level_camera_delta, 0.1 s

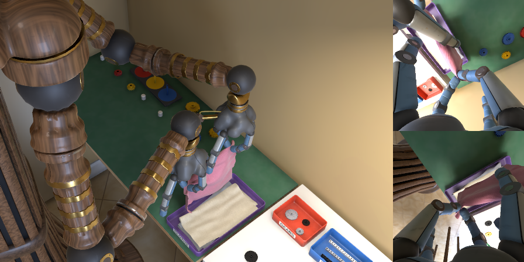R 4 1336 946, 1 100 2, 82 0 -57, 1, tips 0 -6 175, 116 0 177, 2 15 174, -115 0 177. L 144 1284 1059, -2 100 -3, -80 0 60, 0, tips 0 11 175, 115 0 177, -1 -8 174, -115 0 177. Base. Camera 2297, 2 75 66, 100 -3 0

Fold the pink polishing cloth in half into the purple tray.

R497500499500500500499t500504497i500500500m498492496r500500500 L497500499t500495497i500500500m501507495r500500500 B500500500
